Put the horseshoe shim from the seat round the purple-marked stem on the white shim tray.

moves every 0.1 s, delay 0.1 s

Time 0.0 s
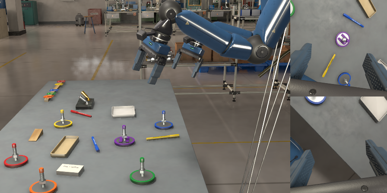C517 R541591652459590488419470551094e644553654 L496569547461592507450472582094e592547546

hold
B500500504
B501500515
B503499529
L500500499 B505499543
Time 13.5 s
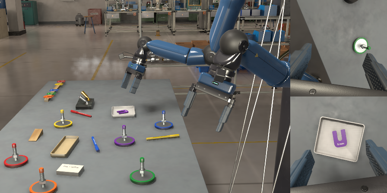C517 R477613660463591482457500590094e574569645 L535587479463592487416472546094e619564526

hold
hold
hold
hold
hold
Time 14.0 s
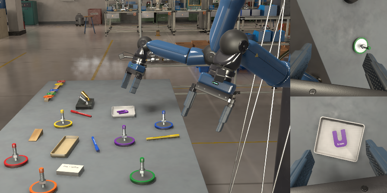C517 R477613660463591482457500590094e574569645 L535587479463592487416472546094e619564526

done
